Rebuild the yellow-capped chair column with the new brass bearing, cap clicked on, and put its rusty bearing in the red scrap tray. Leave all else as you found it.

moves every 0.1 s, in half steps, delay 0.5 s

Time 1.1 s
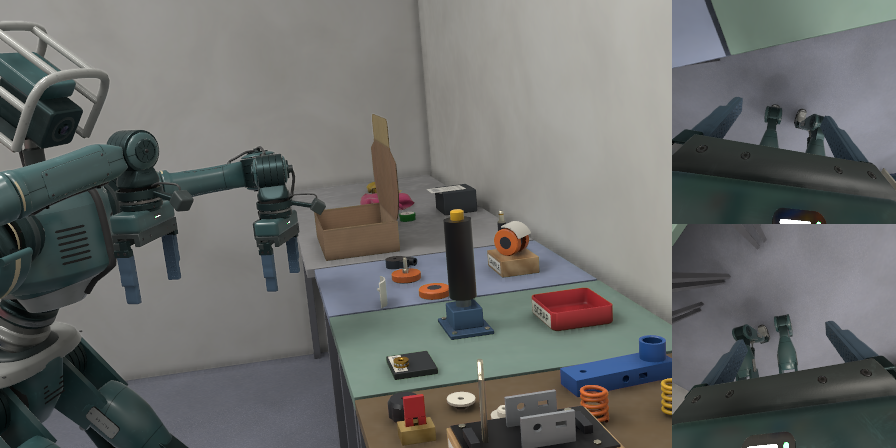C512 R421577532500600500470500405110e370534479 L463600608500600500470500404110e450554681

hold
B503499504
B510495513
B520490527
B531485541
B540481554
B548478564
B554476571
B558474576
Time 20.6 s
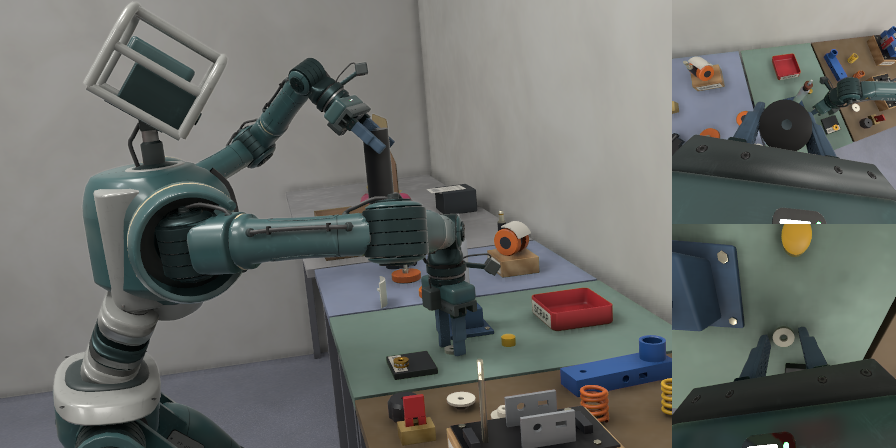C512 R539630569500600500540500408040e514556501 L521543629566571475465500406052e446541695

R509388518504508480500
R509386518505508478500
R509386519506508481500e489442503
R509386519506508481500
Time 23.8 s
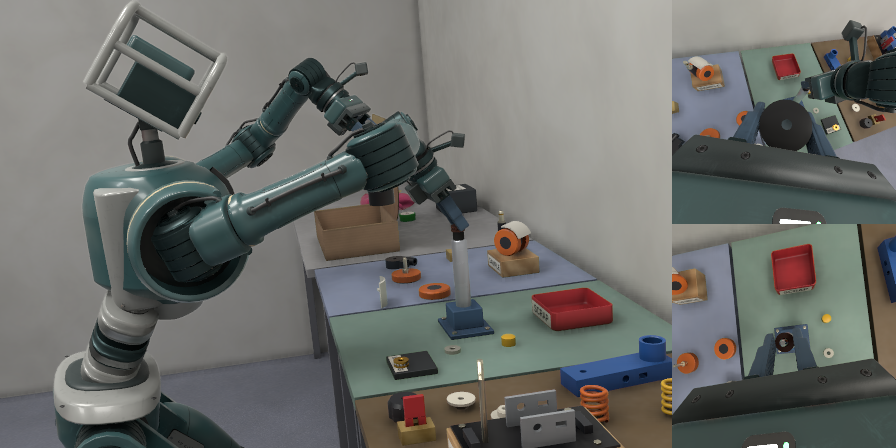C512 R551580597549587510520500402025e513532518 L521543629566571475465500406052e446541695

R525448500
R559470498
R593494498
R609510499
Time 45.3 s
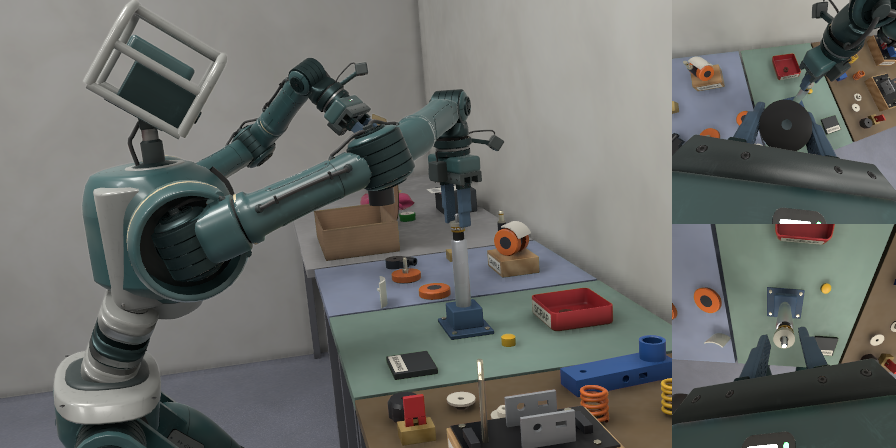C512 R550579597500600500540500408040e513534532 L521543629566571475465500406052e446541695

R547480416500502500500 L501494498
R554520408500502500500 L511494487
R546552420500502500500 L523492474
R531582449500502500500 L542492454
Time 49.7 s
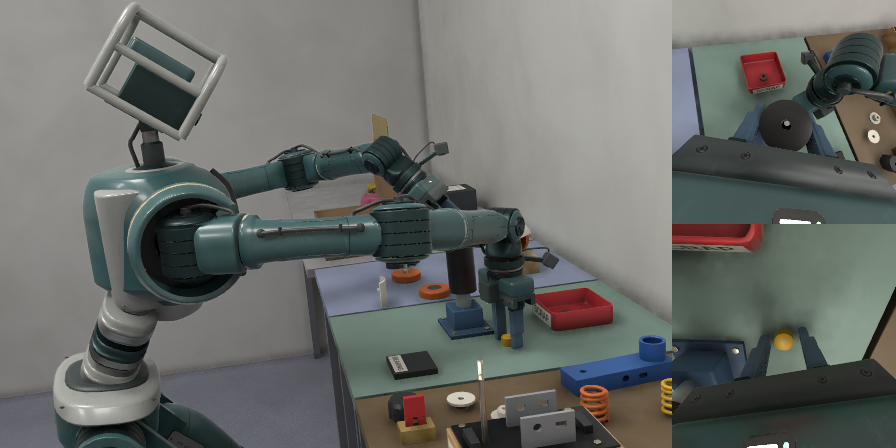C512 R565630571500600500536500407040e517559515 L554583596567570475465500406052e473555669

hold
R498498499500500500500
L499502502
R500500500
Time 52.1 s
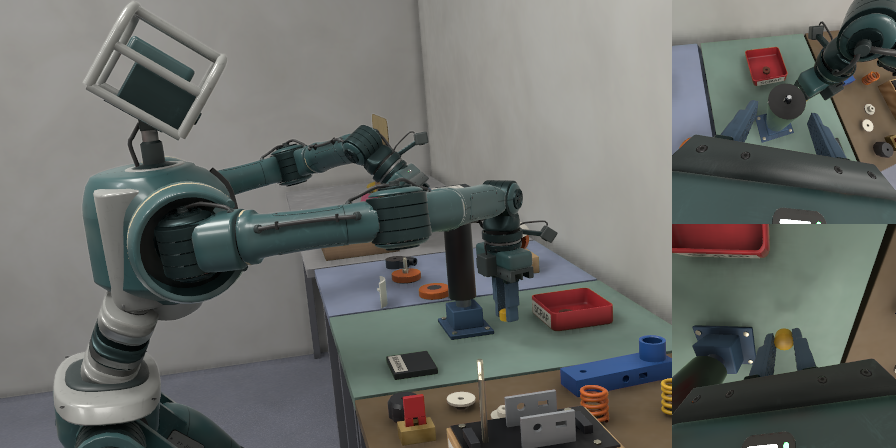C512 R564616571500600500536500407024e517553514 L543576601566571475465500406070e469552676

R480406531500498500500 L457480562e436494543
R469418551498496499500 L470488543
R460436567 L485494520
R454452580 L496498507500500500500
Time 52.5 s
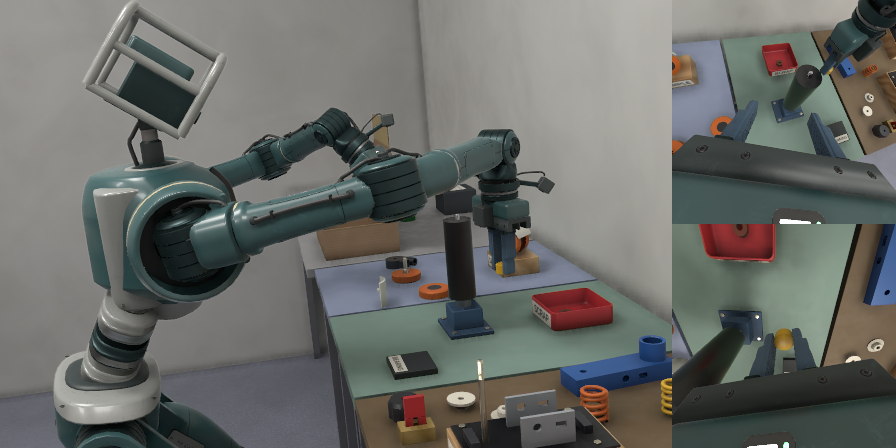C512 R564593571500600500537500407024e515543514 L529568618566571475465500406070e456550690

R453466582
R458478575
R471500552502498501500
R486518525
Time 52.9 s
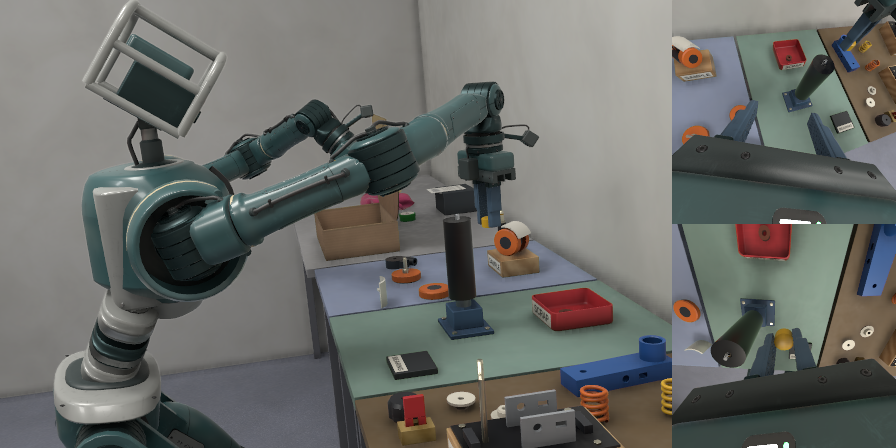C512 R560575579500600500539500408024e514534520 L521564629566571475465500406070e443549699

R496520505
R500508500
R500502500
hold
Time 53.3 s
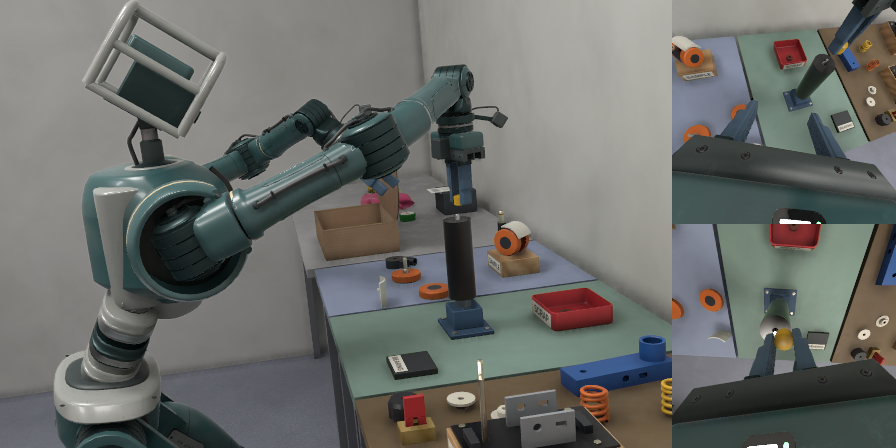C512 R551568595501600500539499408024e511529532 L521564629566571475465500406070e442549699

hold
hold
hold
R502502501
hold
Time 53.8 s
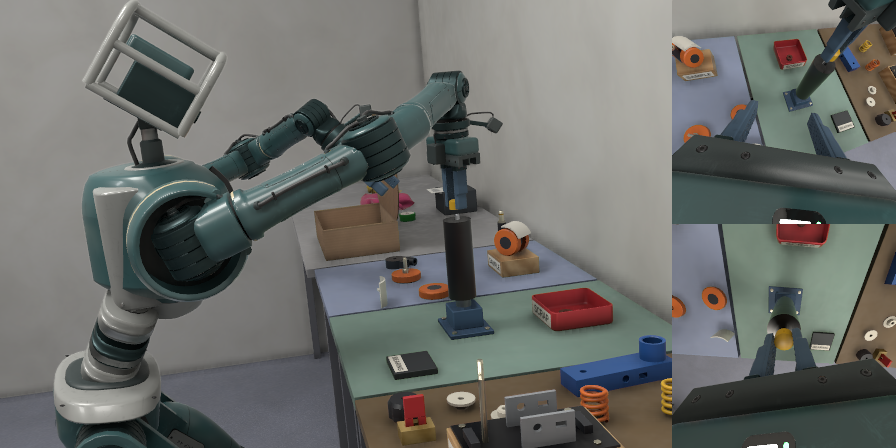C512 R550571597500600500540500408024e512531534 L521564629566571475465500406070e442549699

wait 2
R498508499
R498516499
R501520498
R500518500
R500518500
R500520500
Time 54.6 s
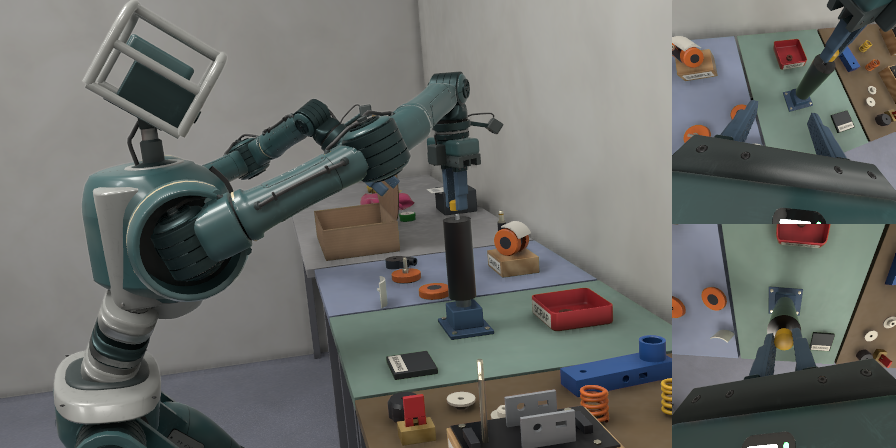C512 R550571597500600500540500408024e512531534 L521564629566571475465500406070e442549699

R500520500
R500524500
R500526500
hold
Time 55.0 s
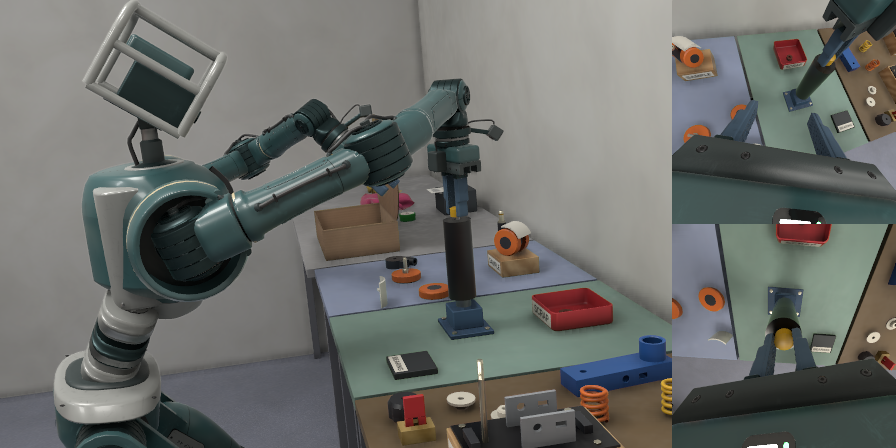C512 R550575597500600500540500408024e512532533 L521564629566571475465500406070e442549699

hold
R500518500
R498512499
R498506499
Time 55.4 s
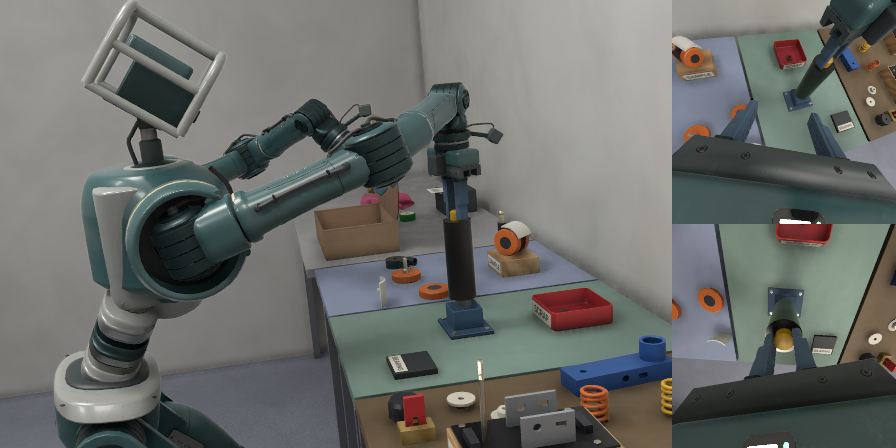C512 R550576597501600501540500408024e513533532 L521564629566571475465500406070e442549699

R498500499
R498498499
L500500500
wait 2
R498498499499500502516
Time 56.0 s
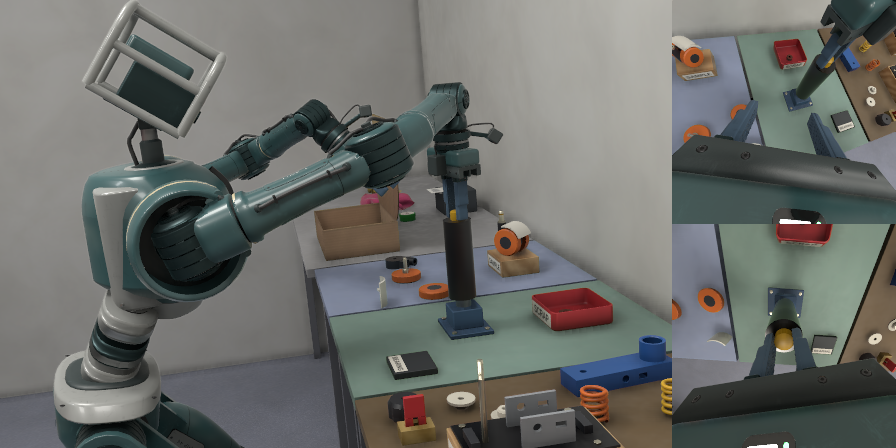C512 R550576597501600501540500408024e513533532 L521564629566571475465500406070e442549699

hold
hold
hold
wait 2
R500484500
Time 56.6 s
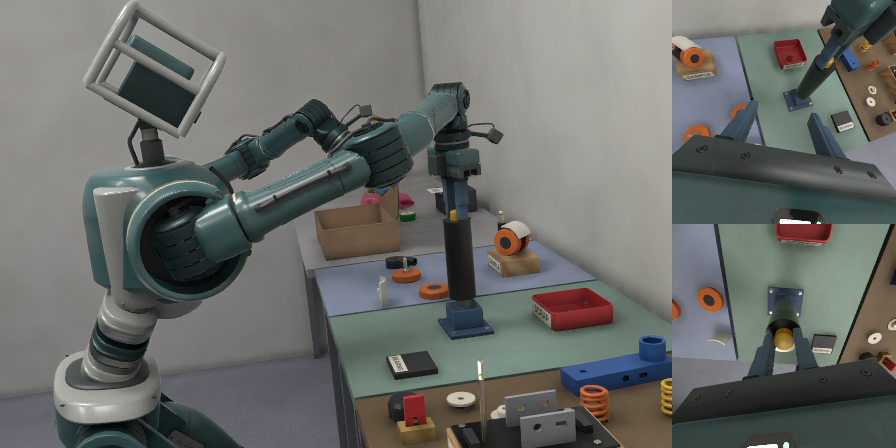C512 R550576597500600500540500408031e513533532 L521564629566571475465500406070e442549699

R499464497
R490440484
R480430469e488460473
R469440446
R460458435
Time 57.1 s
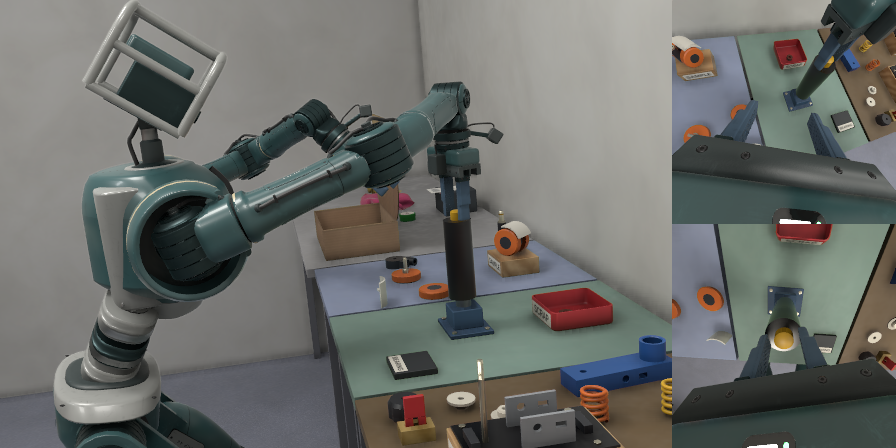C512 R550576597500600500540500408040e513533533 L521564629566571475465500406070e442549699

R466476441
R477484459498500499500
R487492481
hold
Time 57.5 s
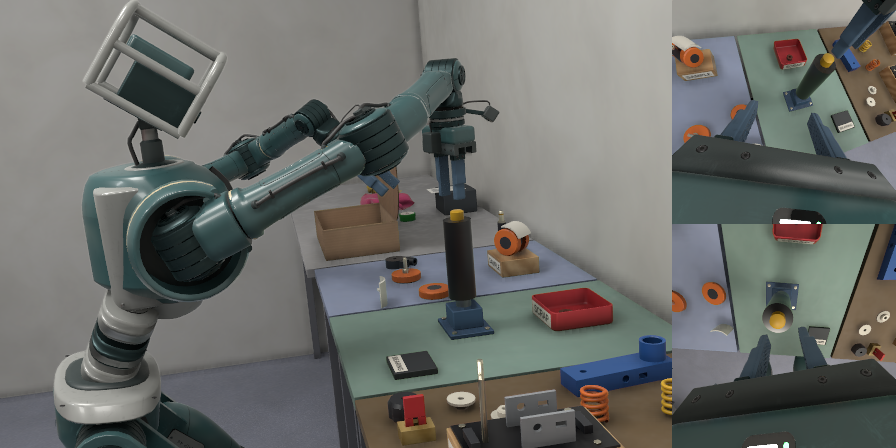C512 R547563592500600500540500408040e511528531 L521564629566571475465500406070e442549699

hold
hold
hold
hold
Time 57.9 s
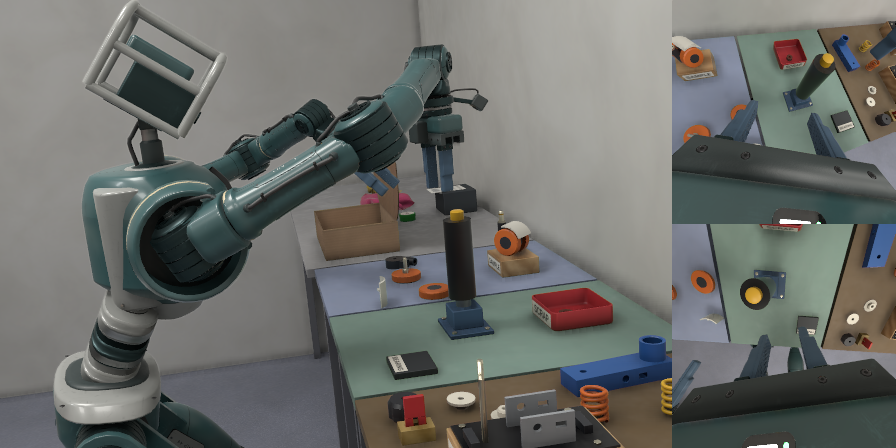C512 R541558582501600500540500408040e510524518 L521564629566571475465500406070e442549699

hold
hold
hold
hold
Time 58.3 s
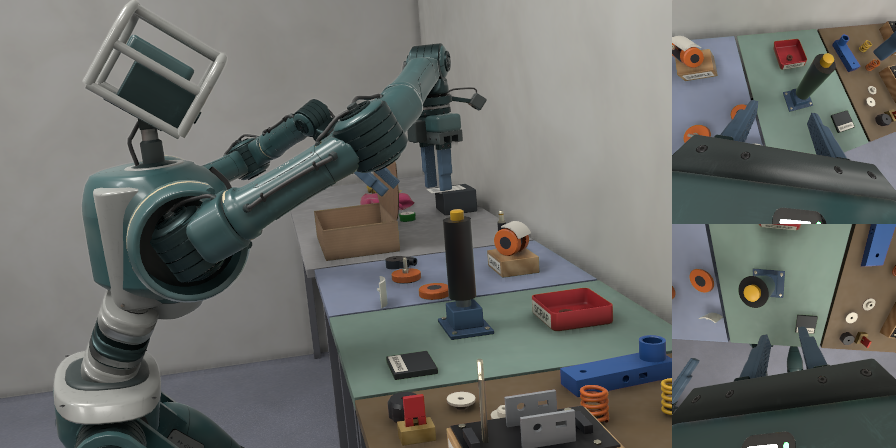C512 R540558582500600500540500408040e510524517 L521564629566571475465500406070e442549699

hold
hold
hold
hold
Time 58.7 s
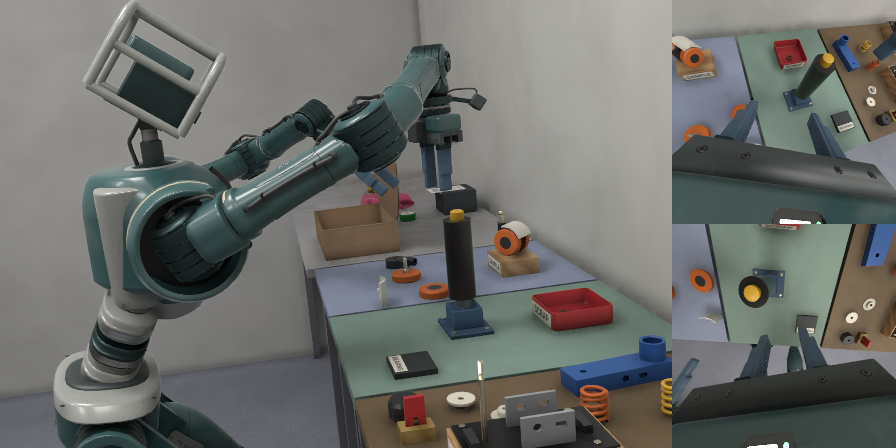C512 R540558582500600500540500408040e510524517 L521564629566571475465500406070e442549699

hold
R501500498
done
